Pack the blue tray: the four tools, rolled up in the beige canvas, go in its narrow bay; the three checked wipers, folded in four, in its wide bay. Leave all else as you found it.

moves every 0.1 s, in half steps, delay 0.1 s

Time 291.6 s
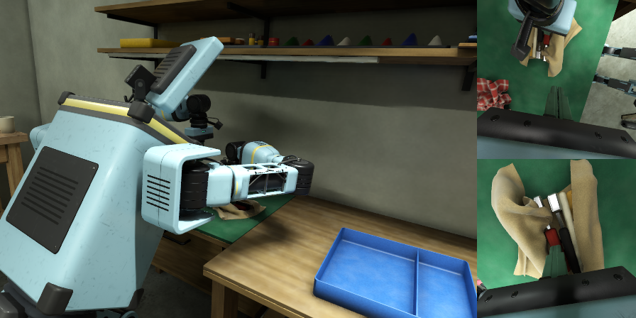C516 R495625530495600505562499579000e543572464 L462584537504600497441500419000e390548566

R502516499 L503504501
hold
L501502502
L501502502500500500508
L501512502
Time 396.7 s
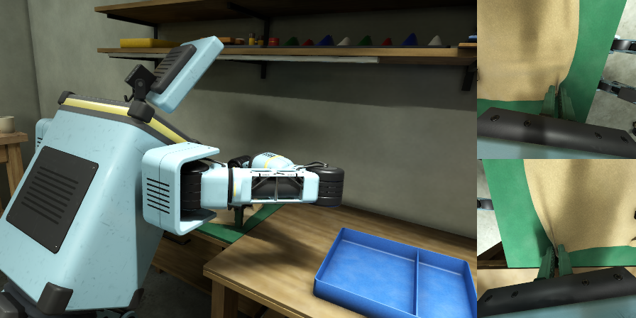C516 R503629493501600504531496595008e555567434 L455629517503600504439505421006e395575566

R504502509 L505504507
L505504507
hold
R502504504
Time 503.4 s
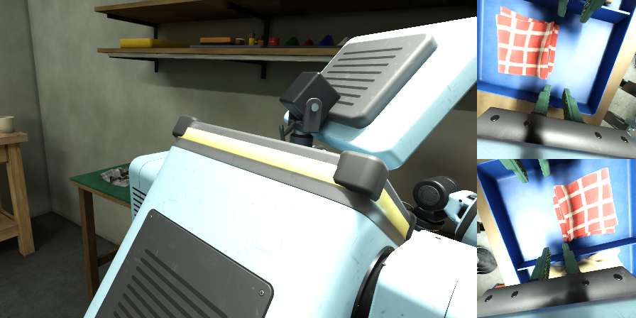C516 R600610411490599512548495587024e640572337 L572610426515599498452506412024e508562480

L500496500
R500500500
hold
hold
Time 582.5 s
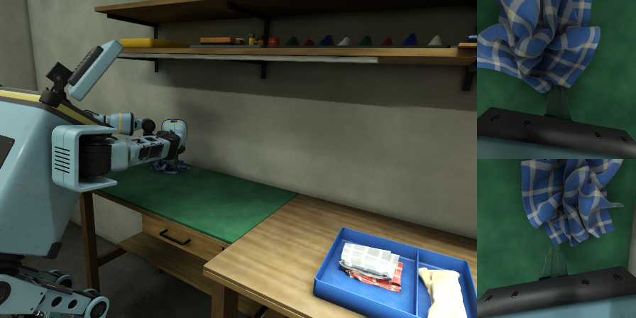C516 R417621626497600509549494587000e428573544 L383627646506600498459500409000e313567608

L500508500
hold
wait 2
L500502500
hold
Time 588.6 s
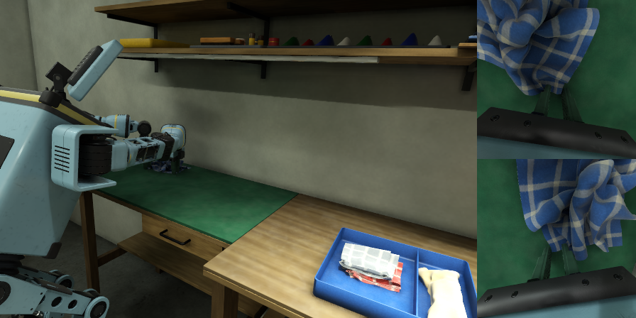C516 R418629628499600507534494594019e421575547 L379629643505600502464504407019e306567611

R500508500503500501495 L501510502502500499495
R501510502504500500500 L502510504
hold
L502508504502500499500
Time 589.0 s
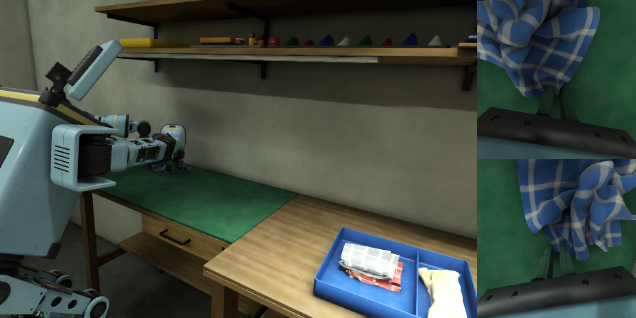C516 R418629628499600509534492594014e424576546 L379629643505600503464505407014e306567611

hold
hold
R501510502500500500496 L502508506500500500495
R501510502500500500493 L503508507502500499493
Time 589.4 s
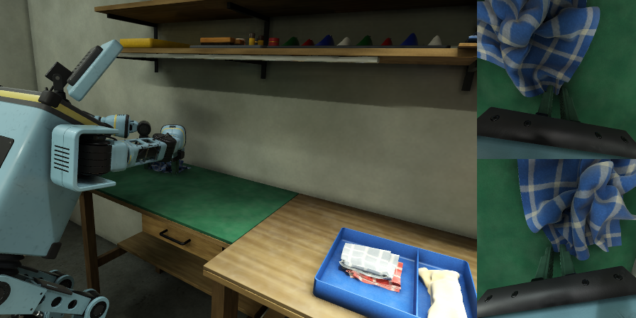C516 R418629628499600509534492594013e424576546 L379629643505600504464505407014e306567611

hold
L501508502500500500497
R503510503500500500495
hold
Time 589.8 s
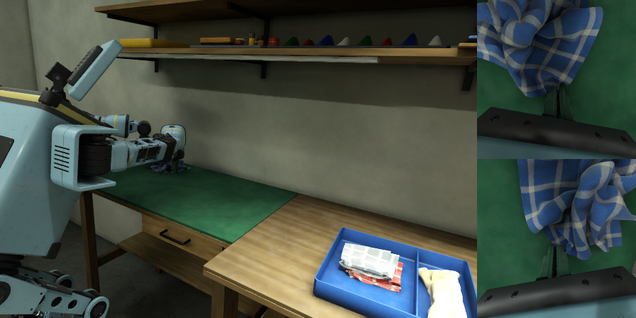C516 R418629628499600509534492594000e424576546 L379629644506600505464506407002e306567611

hold
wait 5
R500504500 L500504500
R499498498 L499498498
R498490496 L499490498
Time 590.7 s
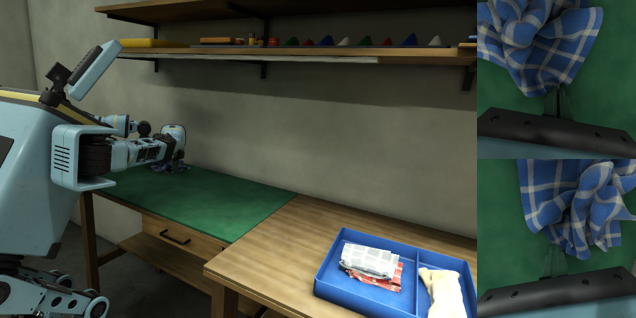C516 R418629628499600509534492594000e424576546 L379629643506600505464506407002e305567611

R498482494 L498482496
R498478496 L498478494
R498478496 L497478497
R498480496 L497478497
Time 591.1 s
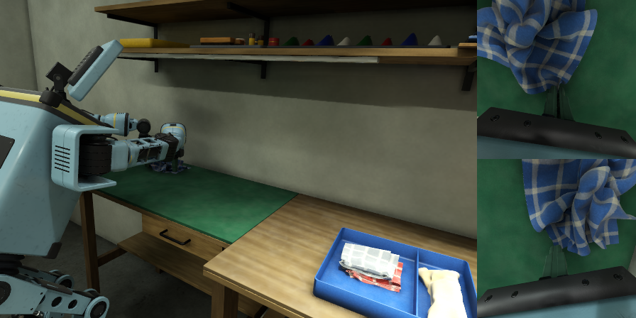C516 R417625627499600509534492594000e426574545 L378625643506600505464506407002e304565611

R498480496 L498480496
L499488498
R499496498 L499496498
hold
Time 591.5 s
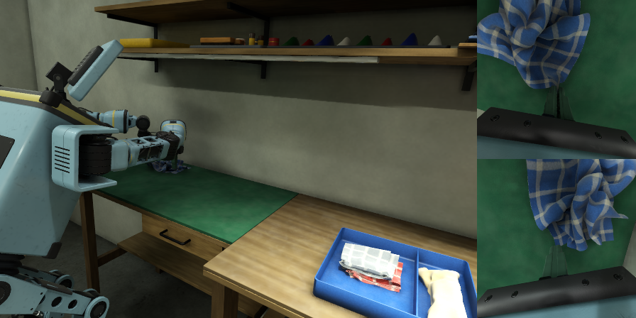C516 R417622626499600509534492594000e427573545 L378622642506600504464506407002e303564611

hold
R502510504496504502500
R505518507494506502500
R506522508494506502500
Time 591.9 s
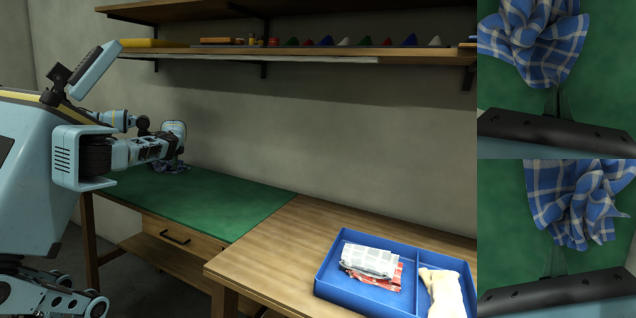C516 R417624627498600506536495593000e424573546 L378622642506600504464506407002e303564611

R505522507495508504500
R504518505495506504500
R503514503494504502500
R501506502
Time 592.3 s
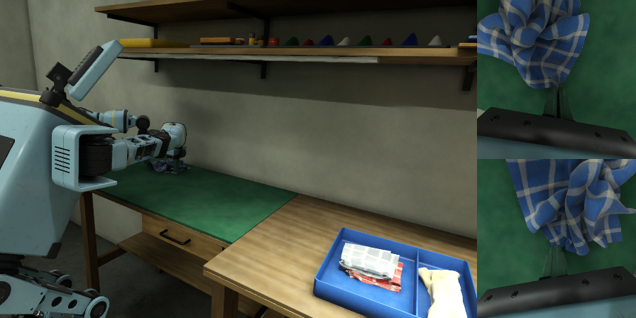C516 R418628628495600502540500591000e414572550 L378622642506600504464506407002e303564611

hold
hold
hold
hold
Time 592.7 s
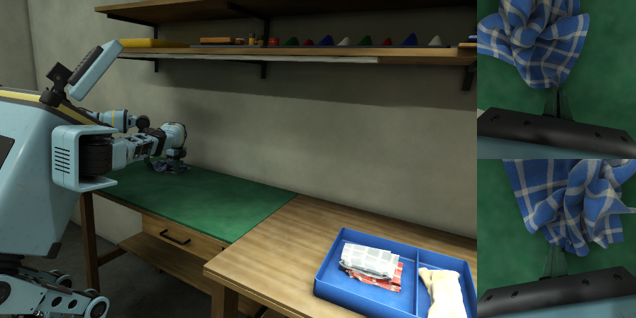C516 R418628628495600502541500591000e412572550 L378622642506600504464506407002e303564611

R500502500
hold
R500504500
hold
R498504496
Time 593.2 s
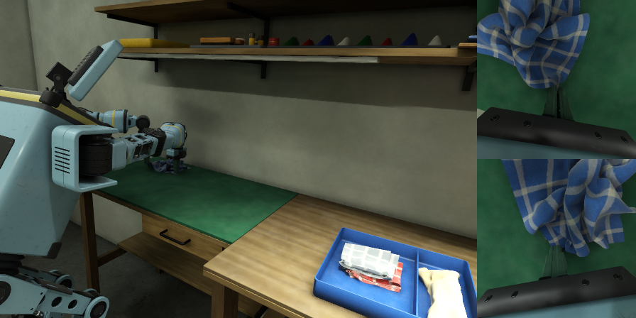C516 R418629628495600502541500591000e412572550 L378622642506600504464506407002e303564611

R495504489
R497504482
R496504480
R496506480
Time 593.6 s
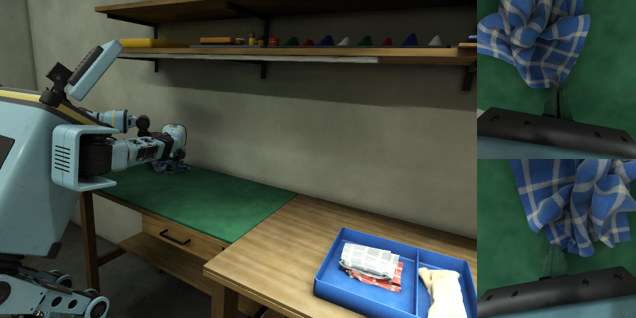C516 R418629625496600503541499591000e423576546 L378622642506600504464506407002e303564611

R495506478
R495506478
R495504478
R495504478
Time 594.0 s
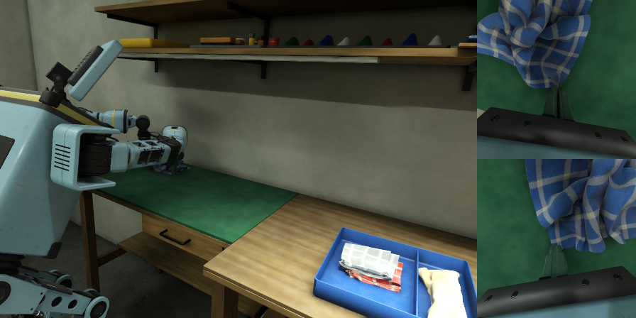C516 R417629621496600503541499591000e430579543 L378622642506600504464506407002e303564611

R495504478
R496504484
R499504492
hold
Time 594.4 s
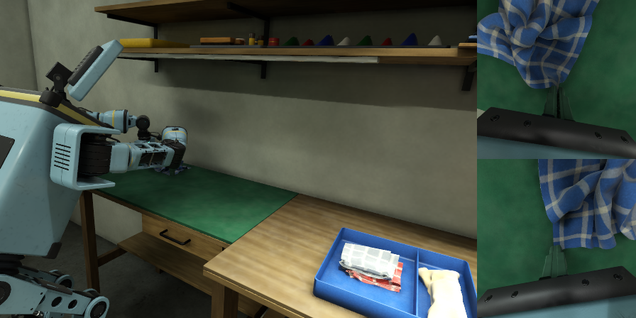C516 R416629617496600503541499591000e434580540 L378622642506600504464506407002e303564611

hold
R500492500
R500486500498502501515
R502482504500506500500
R503482507501510497524
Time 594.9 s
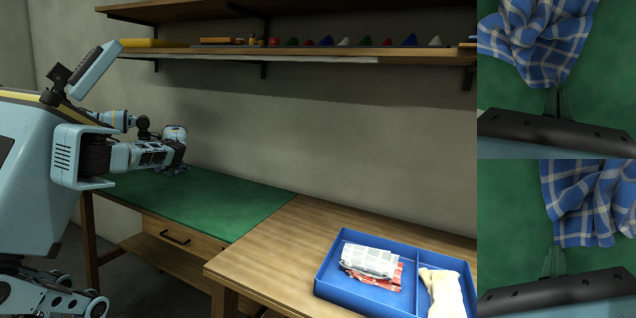C516 R416627617495600502542500591013e434579541 L378622642506600504464506407002e303564611

R504480509501510497500
R504484509501510497500
R502490506
hold
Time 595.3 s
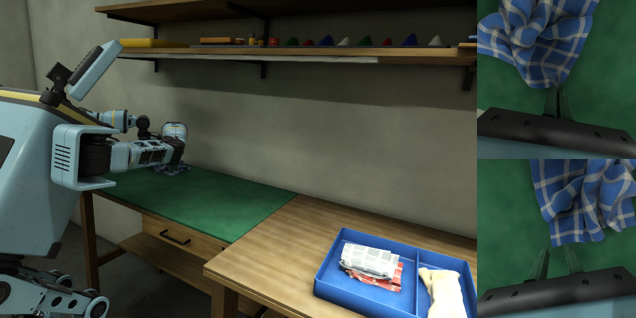C516 R417623619498600503548498588030e432577542 L378622642506600504464506407002e303564611

hold
hold
R501512502502502499500
R501522502501504497500
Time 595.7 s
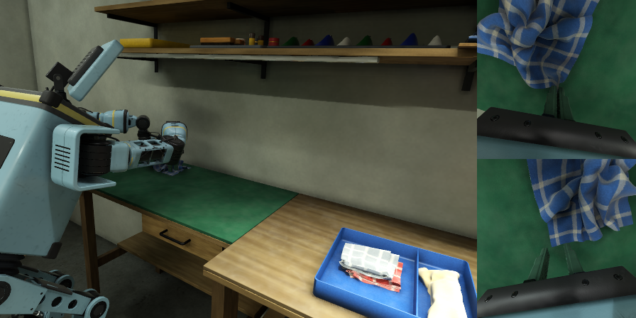C516 R417624619498600504549498587030e432577542 L378622642506600504464506407002e303564611

R500524500
R501518502499502498500
R503510501
hold
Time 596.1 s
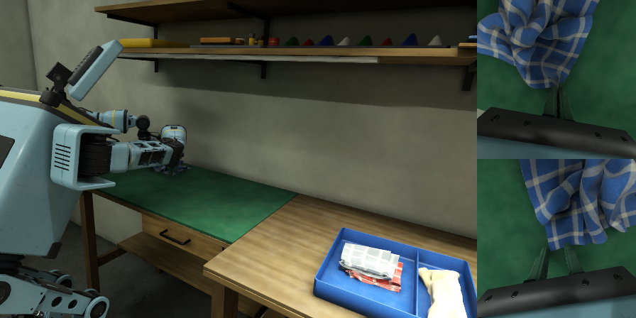C516 R417628620499600503551497586030e431579542 L378622642506600504464506407002e303564611

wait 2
R498502501
R498504501
R500506500
R500508500
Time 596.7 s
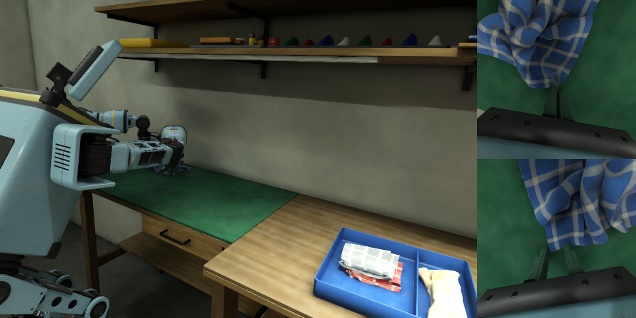C516 R417629620499600503551497586030e431580542 L378622642506600504464506407002e303564611

R500508500
R500508500
hold
hold
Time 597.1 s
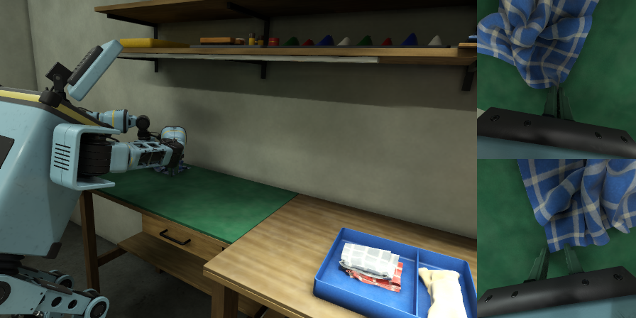C516 R417629620499600504551497586030e431580542 L378622642506600504464506407002e303564611

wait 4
R500508500500500500496
R501508502
R502508504500500500495
R504508505
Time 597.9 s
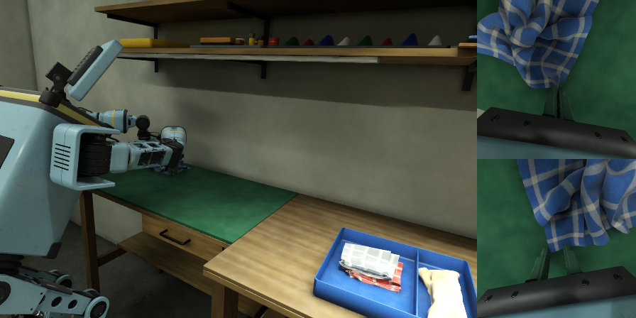C516 R417629620500600504551497586022e431580542 L378622642506600504464506407002e303564611

R504508505500500500496
R504508505
R502508504500500500497
R502508506
